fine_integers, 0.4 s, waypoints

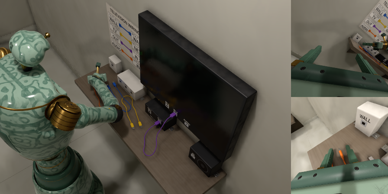R 497 163 849, 46 65 -61, 82 -57 1, 40. L 215 418 798, 99 -10 -7, -6 -92 38, 110. Base. Camera -228 -993 2169, 46 47 -75, 70 -71 -1
49744,16341,84884,-22205,-11623,-10944,3977,21499,41827,79793,20605,3052,18834,11000,0,0,0

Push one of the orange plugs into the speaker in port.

49634,16363,81851,-22203,-11591,-10912,2676,21500,41852,79775,20603,3048,18836,11000,-5,-9,0
